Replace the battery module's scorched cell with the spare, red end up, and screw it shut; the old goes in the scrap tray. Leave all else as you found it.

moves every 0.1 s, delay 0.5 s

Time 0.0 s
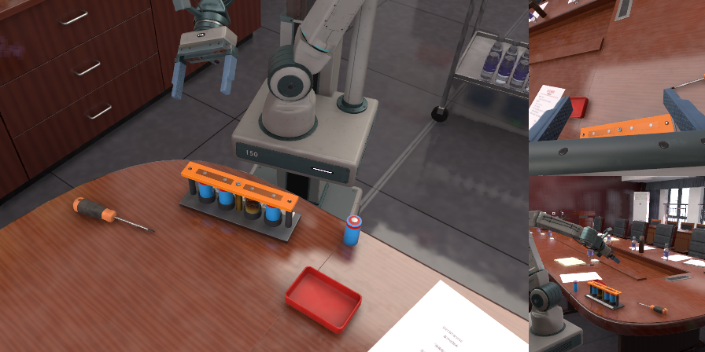C545 R470656461488553416414537536110e562609532

hold
R500498500
R500491500e500491500
R500483500e500482500
R499477500e500478500
R500474500e501480500
R500476500e501480500
R500479500e500479500
R500480500e500479500
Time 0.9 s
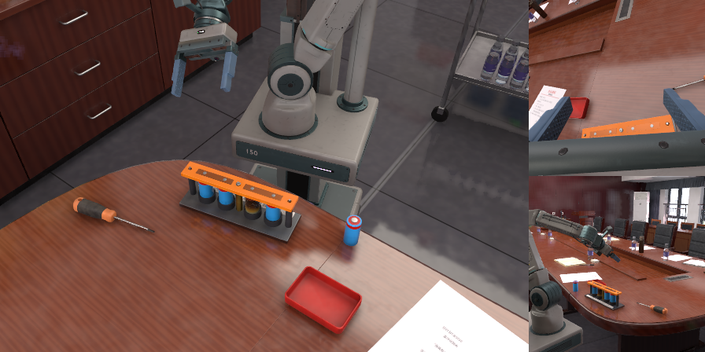C545 R471653461488553416414537536110e562608532

R500480500e500479500
R500482500e499479500
R500487500e498479500
R500494500
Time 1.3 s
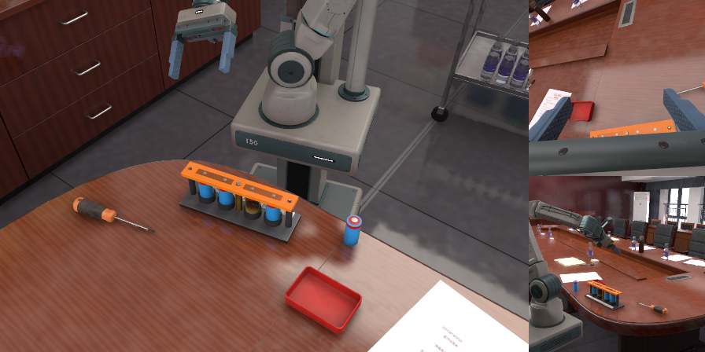C545 R471643461488553416414537536110e562599532

hold
hold
hold
hold
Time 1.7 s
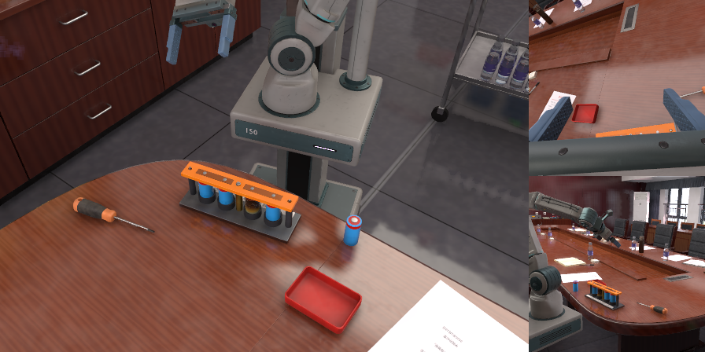C545 R470634461488553416414537536110e562590532

R494505499500497501460
R487513498501492502460
R475525496501485503460
R467534494502480504485
R461539494502477505500
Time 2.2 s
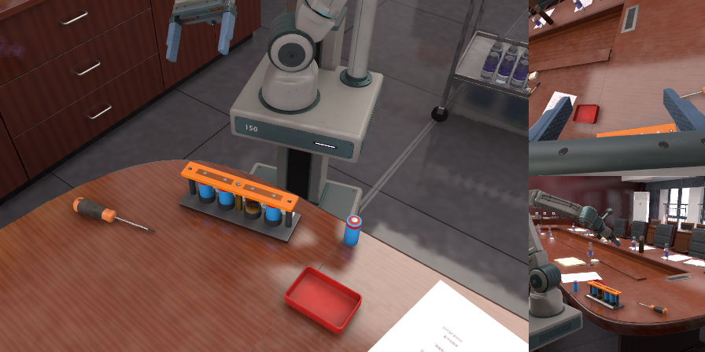C545 R471634461488553416414537536110e562587532

R460541494501476505500
R460542494500476505500
R460542494500475506500
R460542494499475506500
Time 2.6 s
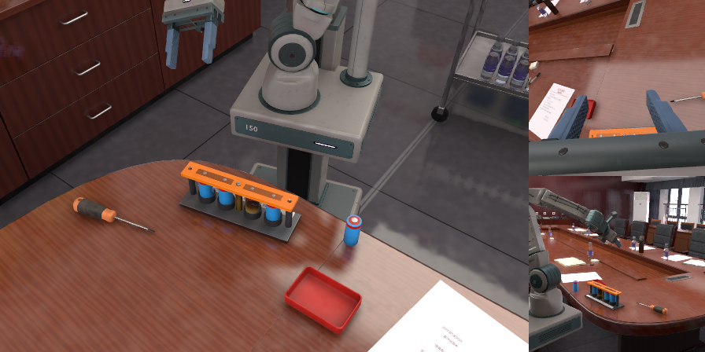C545 R465639460496554416409534525068e548581533

R459542495499476505500e416535497
R459542495498476505500
R459541496497476505500
R459542495497476505500
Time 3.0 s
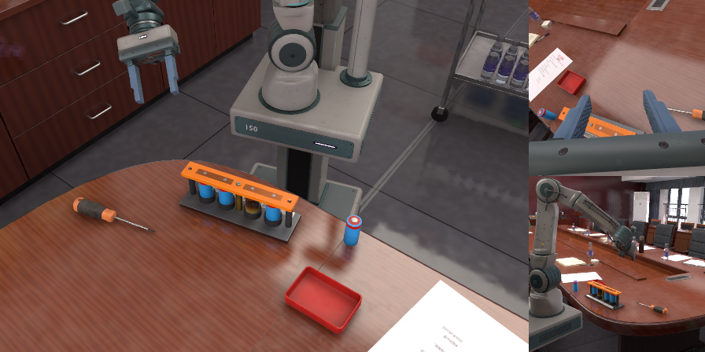C545 R448657458522556420404526492062e504578534

R458542495497476505500
R458541495497476505500
R459540495496477504500
R464535496496480503500
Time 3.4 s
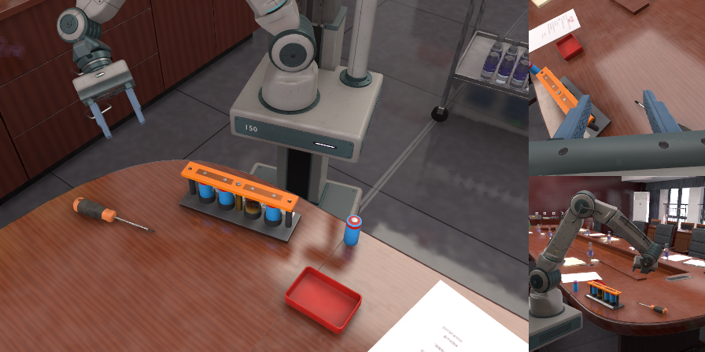C545 R430675456545557431412518456062e467593532

R470529497497483503500
R474523496497486503500
R479519496497489502500
R485514497498492501500
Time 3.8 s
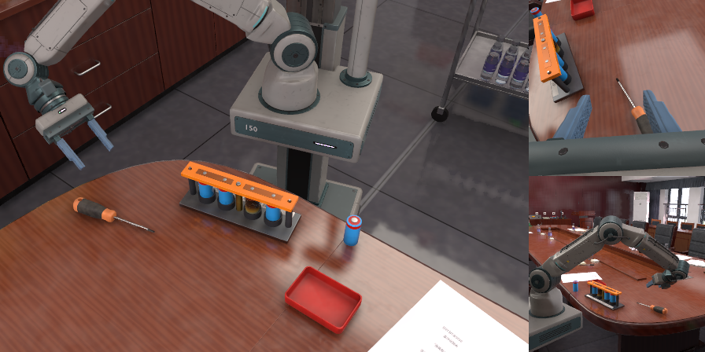C545 R411693454564558449433509426062e442619523

R493506499499496500500
hold
hold
hold
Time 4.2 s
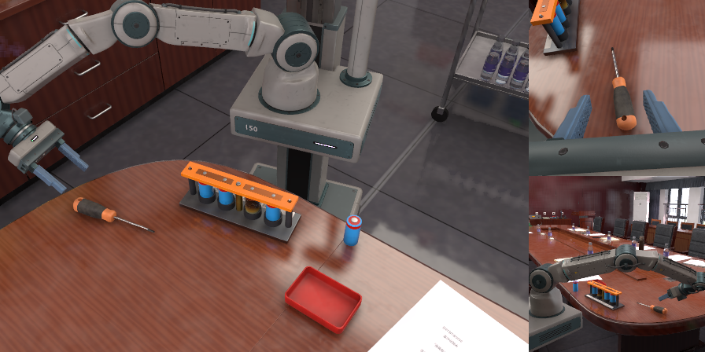C545 R398707453573559465455502411062e431649512

hold
hold
R500499500
hold
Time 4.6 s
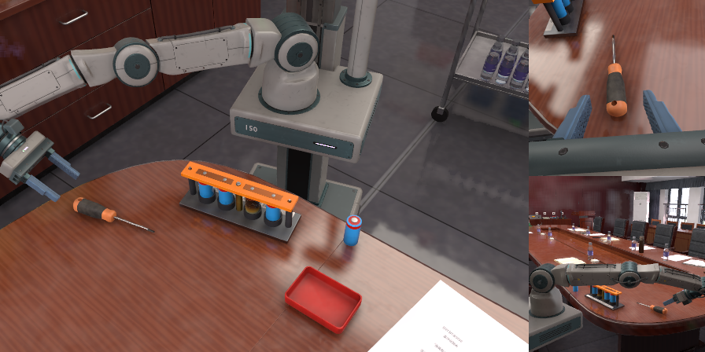C545 R394711453575559469462500408062e430665505

R500499500
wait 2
R500500499500500500497
R502503499
R505508498500499500497
R510514498
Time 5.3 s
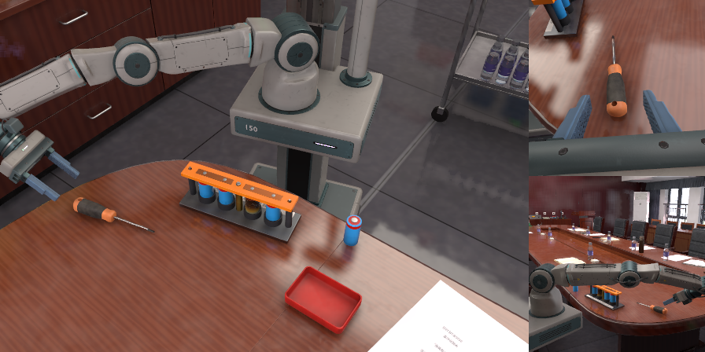C545 R394711453575559469462500408062e430665506

R514520496500500500497
R516521497
R515522496500500501497
R513519496
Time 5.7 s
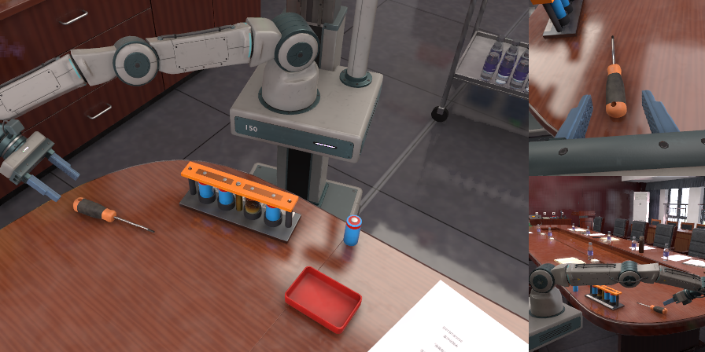C545 R394711452575558469462500408056e430665506

R510515497500500500497
R506510499
R503506499500500500497
hold
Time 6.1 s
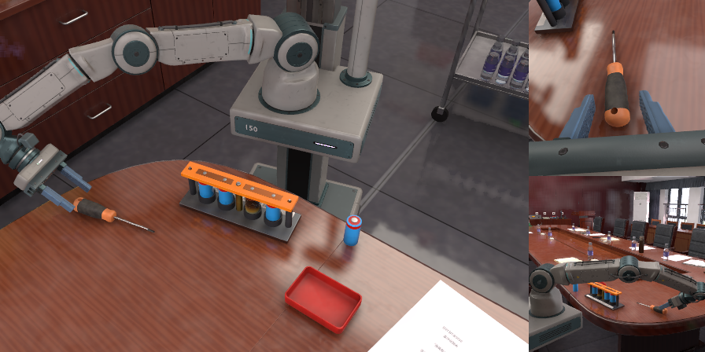C545 R400720450575558469462500407050e430658507

hold
R500499500500500500497
hold
R500500500500500500497
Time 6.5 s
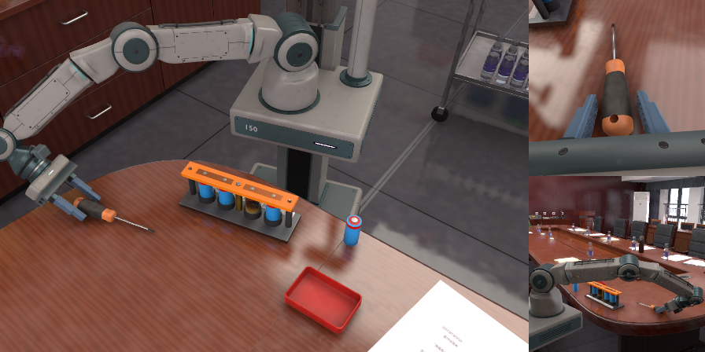C545 R404726449575558469462500407044e430657508

hold
R500500501500500500497
hold
R500500500500500500497
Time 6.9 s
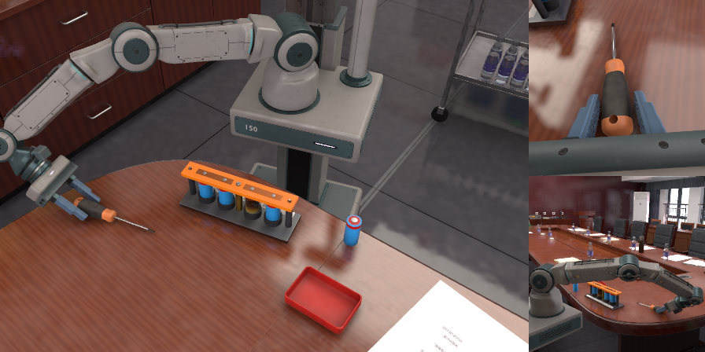C545 R404726449575559469462500407041e430657507

hold
R500500500500500500497
hold
hold
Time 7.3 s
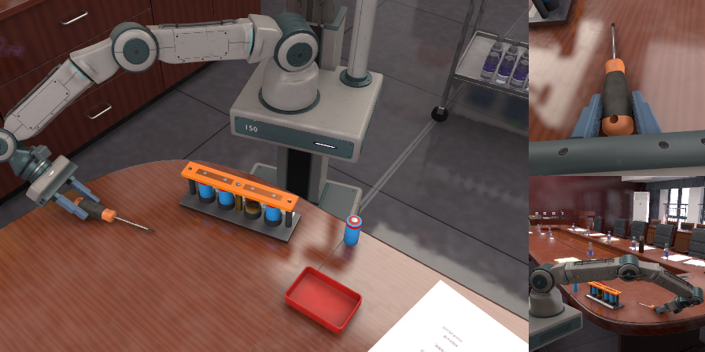C545 R404726449575559469462500407035e430657507

hold
R500491500
R500480499
R500464500
R501451500500501500500
R503443501500502501500
R507443502501502502500
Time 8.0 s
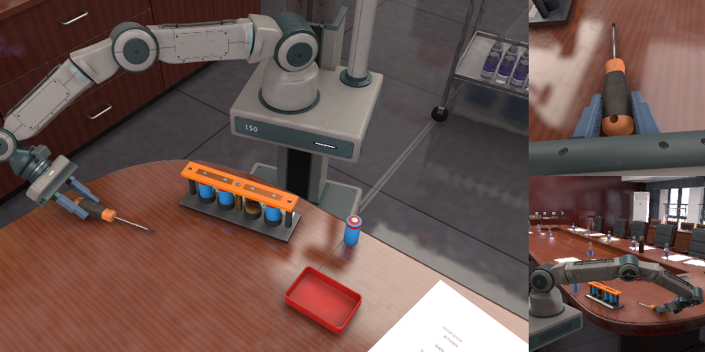C545 R404726449575559469462500407033e430657508

R515449506502505505500e520442518
R524455510504509508500e531429525
R533459515506512511500
R539463517507513512500
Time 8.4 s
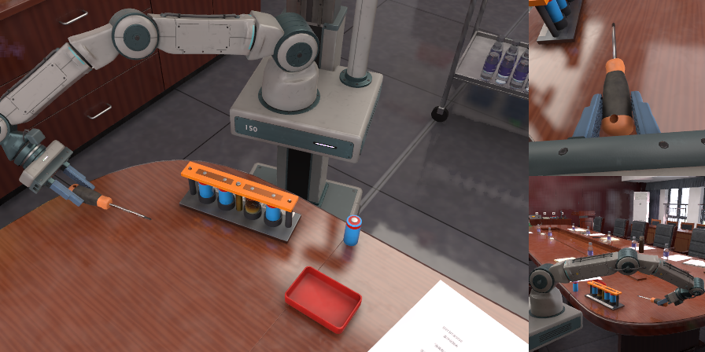C545 R404712449575559469462500408033e432647509

R542466519508514512500
R543468520509515513500
R544471520510515512500
R545473521511516512500
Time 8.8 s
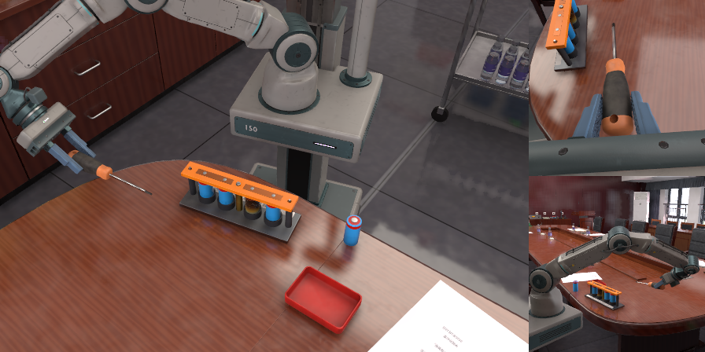C545 R410690451567566465454500411033e441622516

R545475523513516511500
R548478523514516511500
R549481523514517510500
R549484524515517509500
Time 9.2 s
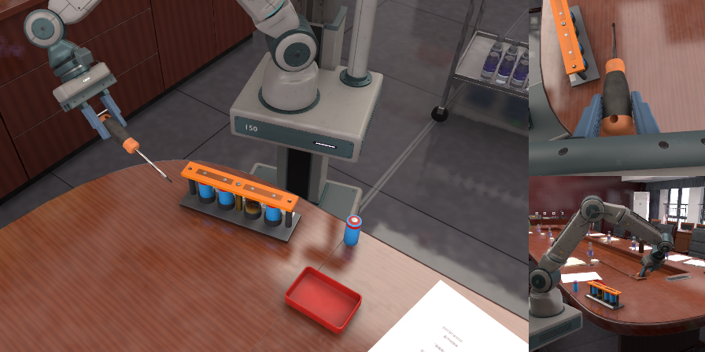C545 R428675459545581462436500423033e470592524

R549487525516517508500
R548492524516516507500e560506513
R540502520513513505500
R529512514510510503500
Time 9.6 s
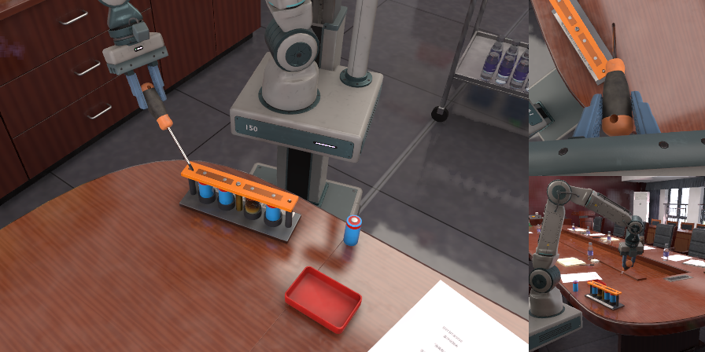C545 R448665468521593471419500441033e505578530

R517523508506506501500
R508530502
R504528495501500499500
R503521489
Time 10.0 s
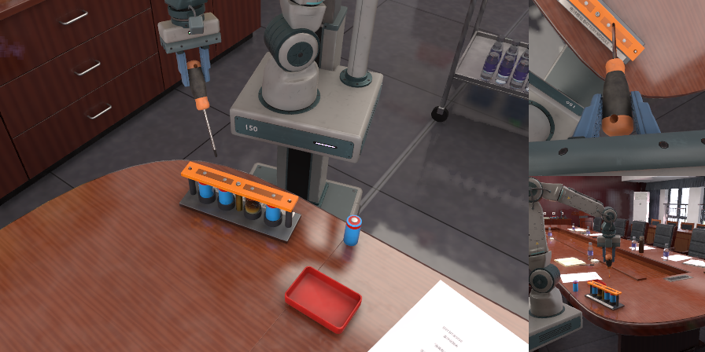C545 R470660479503599490407499464033e535578538

R505510483
R506501479
R506496476
R506494474
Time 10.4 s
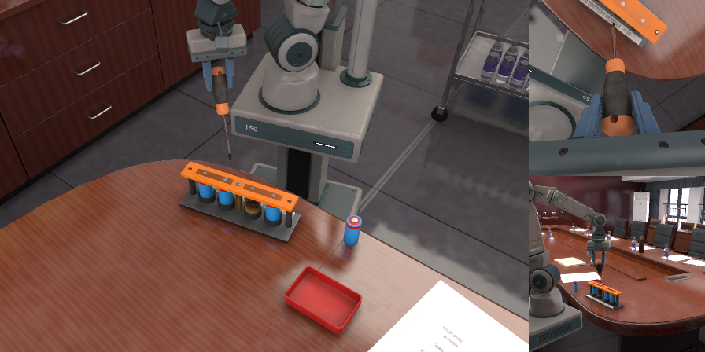C545 R479669483499600500403499474033e540579538

R507494473499500500500
R507494474499500500497
R507494475499500500497
R506495477
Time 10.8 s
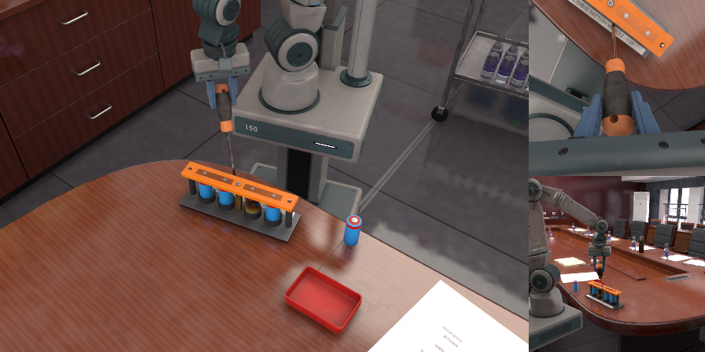C545 R481674476500600501404500474033e533578535

R504496483
R503497489
R501498495
hold
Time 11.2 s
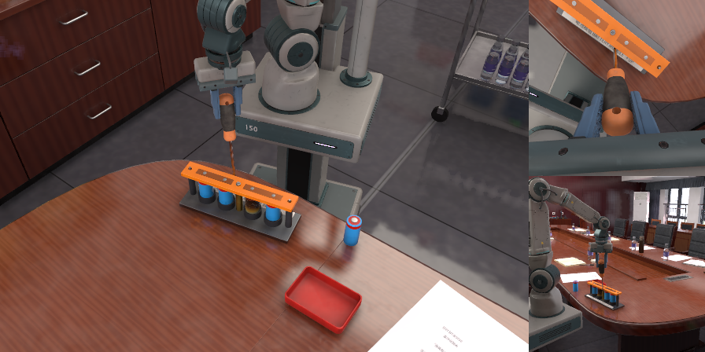C545 R484672465500600500404500474032e526577533

hold
R500500499499500501497
hold
hold
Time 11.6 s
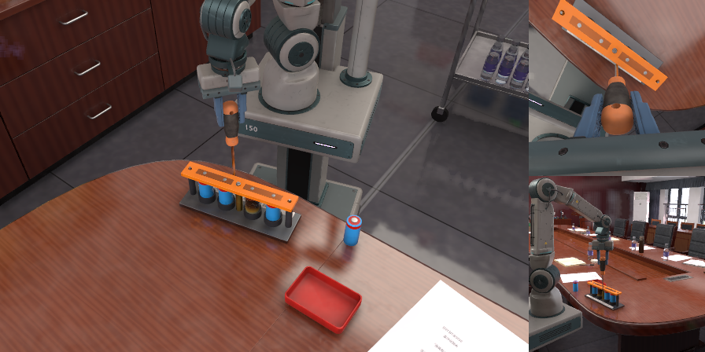C545 R486670457500600500404500474032e521577530

R499496500499500500490
R499491500499500500490
R500485498499500500490
R501483496
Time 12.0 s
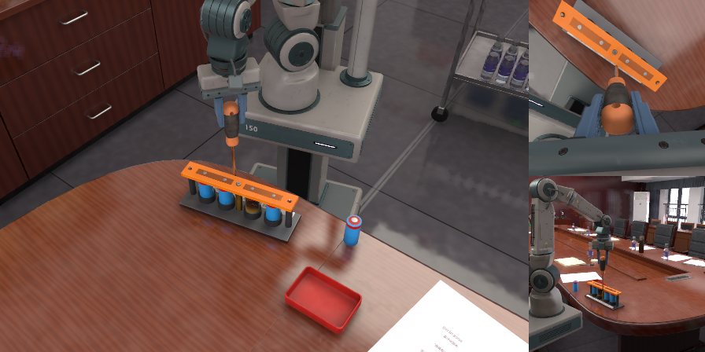C545 R486670457500600500404500474032e521577530

R502487492
R504494489
R504499489
R503500492
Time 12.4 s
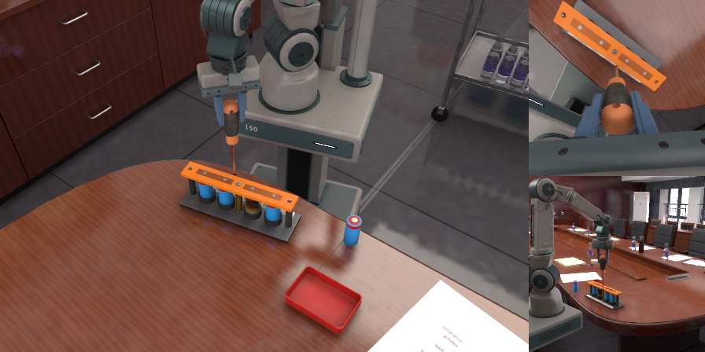C545 R486668457500600500404500473031e521577531

hold
hold
hold
hold
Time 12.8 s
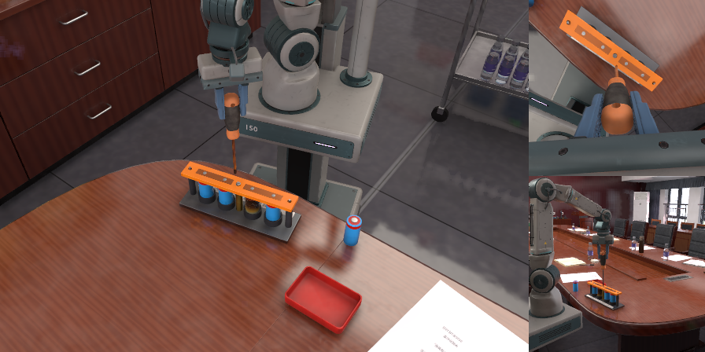C545 R487663454500600499404500474031e521577531

R500500500501500500500
hold
hold
R500500500
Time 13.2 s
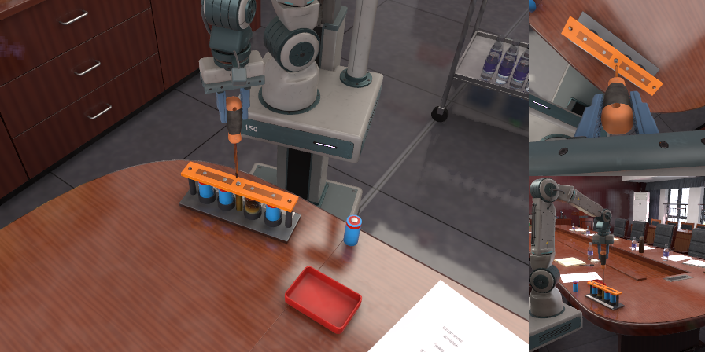C545 R488663452500600499404500473031e519577530

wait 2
R501500495
R502501491
R502503493
R501505498
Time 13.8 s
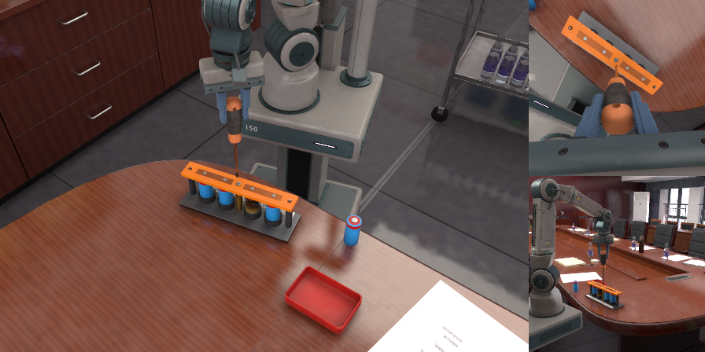C545 R488663452500600500404500473031e519577529

R500505500
R500505500
hold
hold
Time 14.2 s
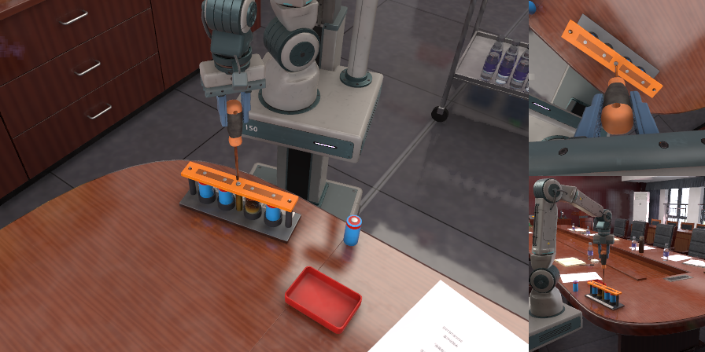C545 R488664449500600500404500473031e517577528

hold
R499502500499476500500
R498503499500451500500
R498503498500441500500
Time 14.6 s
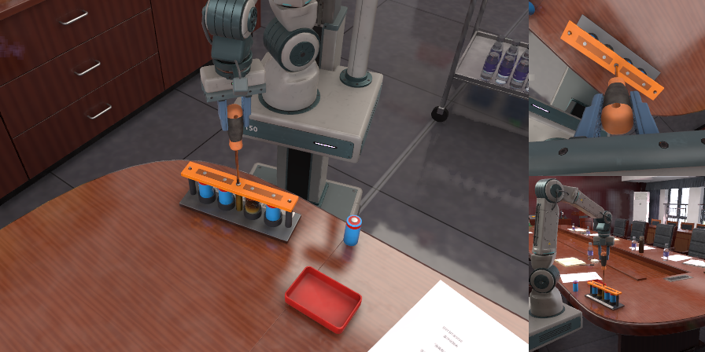C545 R488666449500600501404500473031e515577528

R498503498500440500500
R499503498500441500500
R500502497500441500500
R500502497500440500500
R500502497500440500500
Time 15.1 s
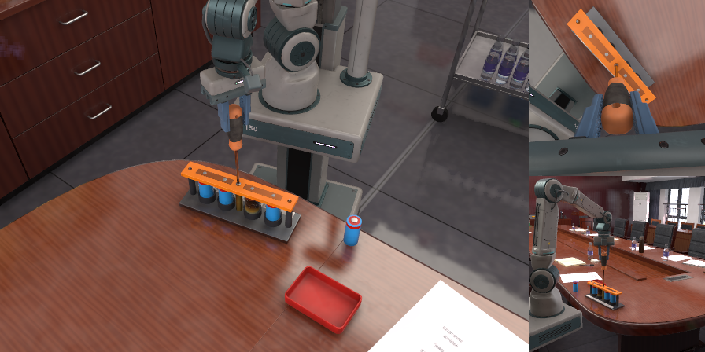C545 R488666449500600500419500442031e515577527

R501502497500441500500
R501502498500441500500
R501502498499440499500
R502502499499440499500
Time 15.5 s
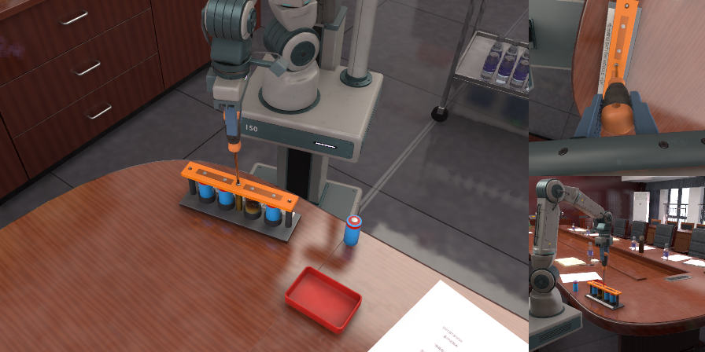C545 R488666448500600500494500400031e514577527

R502502499500440499500e497500502
R503502499500441500500
R502502500500441499500
R502502501500440499500
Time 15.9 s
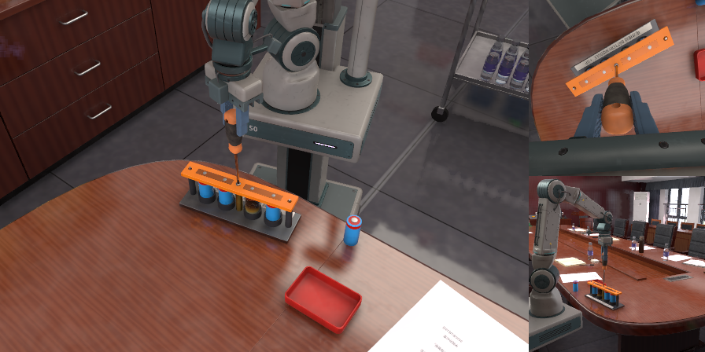C545 R489666448500600501574501432031e513577526

R501502501500440499500
R501502502500441499500
R501502502500441499500
R501502502500440499500
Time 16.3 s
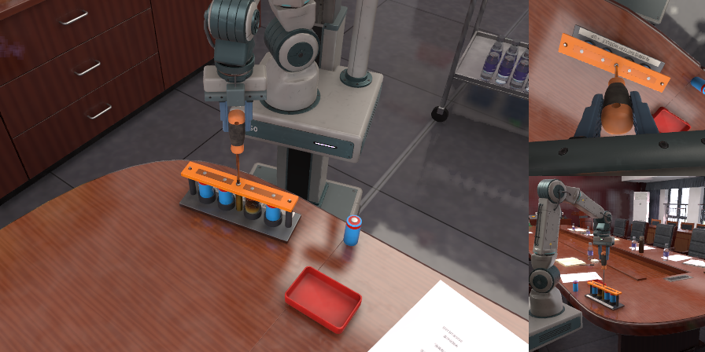C545 R489666448500600501599500515031e512578527

R500502502500440499500
R499501502500445499500
R500502501500465500500
R500502500500487500500
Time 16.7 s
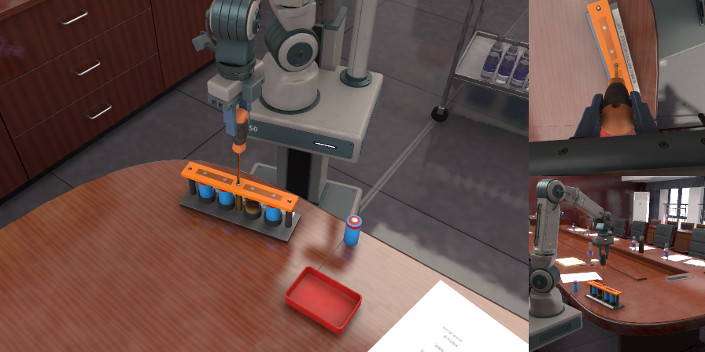C545 R490666448500600501551499586031e514577527

hold
hold
R500497500
R499494500500504500500
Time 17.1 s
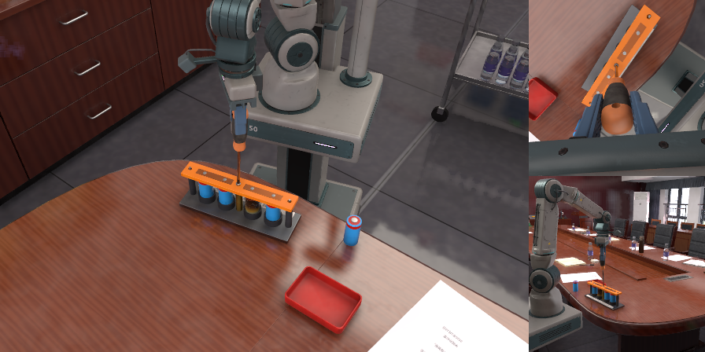C545 R490666449500600500467500594031e516577528

R499494498500525500500
R499497496500547500500
R499500495499557500500
R500500496499559500500
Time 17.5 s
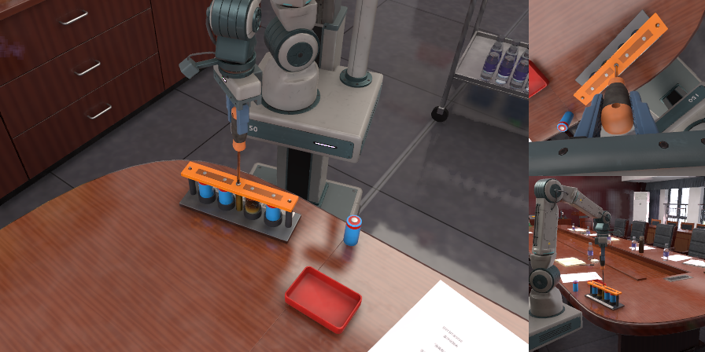C545 R490666449500600500456500590031e516577528

R500500497500559500500
R499500497500559500500
R499500498499559500500
R499499499499560501500e496500500
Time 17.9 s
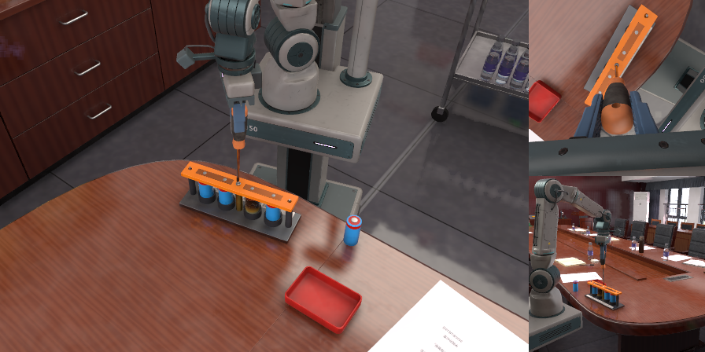C545 R490664448500600501491499600031e515577528

R499499499500560500500
R497500499500559500500
R499500499499559500500
R499500500499559500500
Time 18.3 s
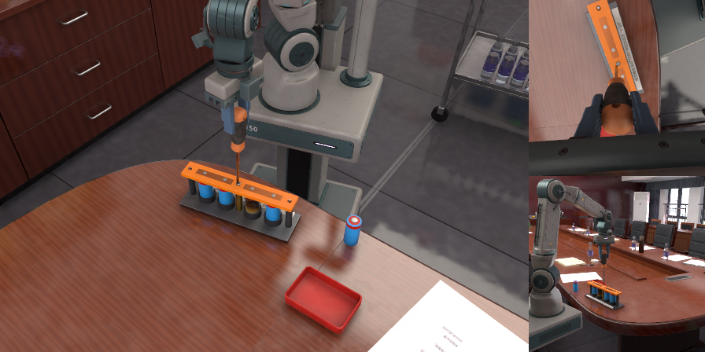C545 R489664447500600500572499570031e513577527

R499500501499559500500
R498500501500559500500
R499499502500560500500
R499499504500560500500
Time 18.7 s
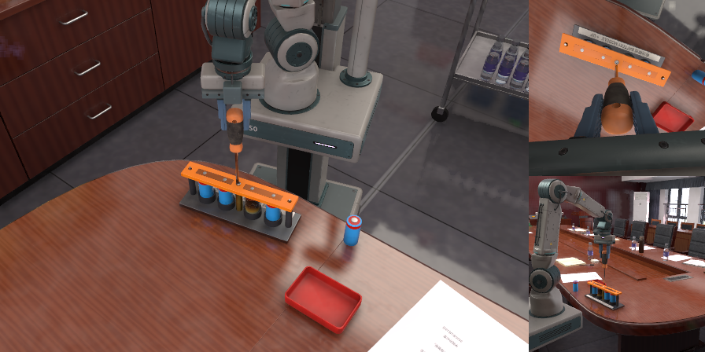C545 R489664446500600500599500488031e512577526

R500500505499559500500
R501500505499559501500
R501500504500559501500
R501499503500559500500
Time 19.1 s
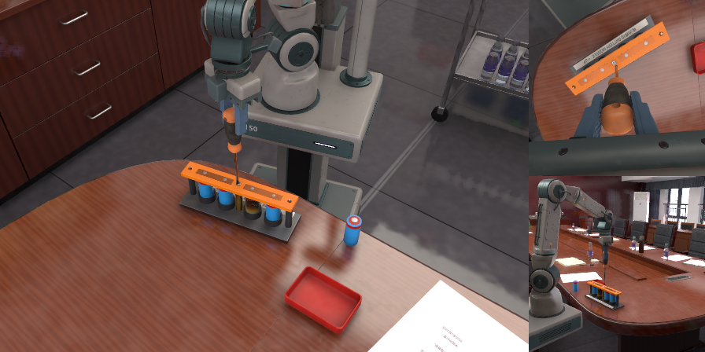C545 R488664446500600500553500415031e512577526

R500500502499559500500
R501500501499555500500
R501499501500535500500
R500500501500513500500
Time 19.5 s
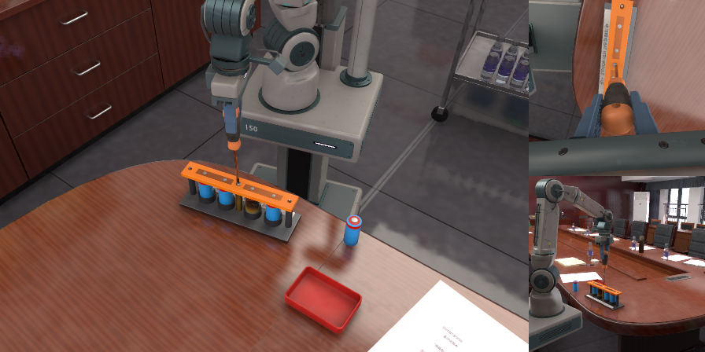C545 R488664448500600500467500406031e515577528

R500504500
R500507500500496500500
R499506499500475500500
R499502498500453500500
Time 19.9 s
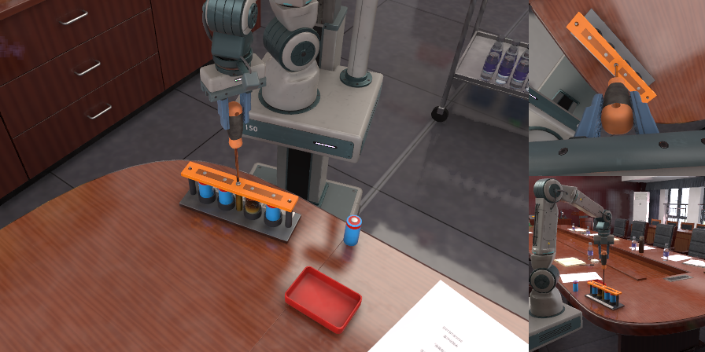C545 R489664449500600500407500464031e516577528

R499502498500443500500
R499502498500440500500
R500502498500440500500
R500502497500440500500
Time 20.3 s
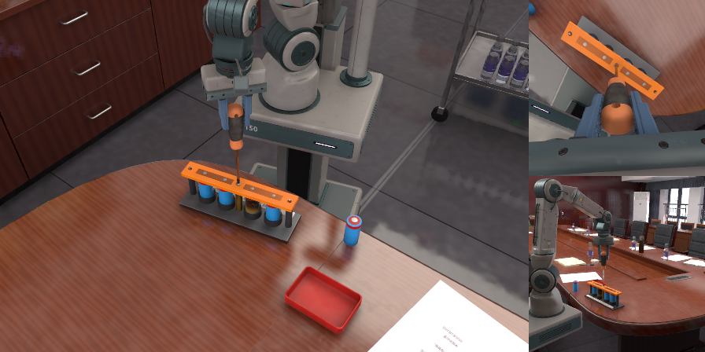C545 R489665449500600500404500472031e516577528

R500502498500440499500
R501502498500440499500
R502502498500440500500
R502502498500440500500
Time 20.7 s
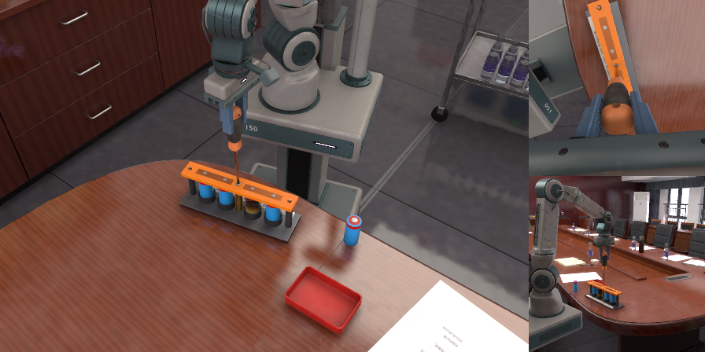C545 R488666449500600500451500413031e515577527

R502502499500440499500
R502502500500440499500e496500501
R502502500500440500500
R502502500500435499500
